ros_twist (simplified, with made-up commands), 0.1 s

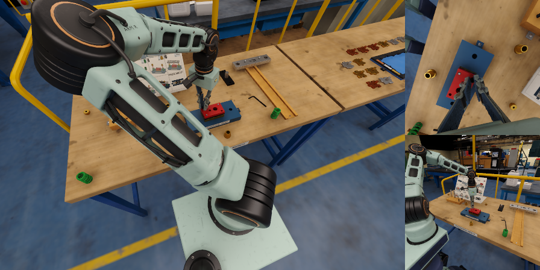R 448 -61 89, 1 0 -100, 76 65 1, 11. Base. Camera -15 112 625, 50 -18 -85, -34 -94 0

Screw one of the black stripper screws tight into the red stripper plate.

twist: {linear: {x: 0.006, y: -0.012, z: -0.010}, angular: {x: 0.00, y: 0.00, z: 1.28}}
gripper: {position: 0.022}
cmd_vel: {linear: {x: 0.000, y: 0.000}, angular: {z: 0.00}}
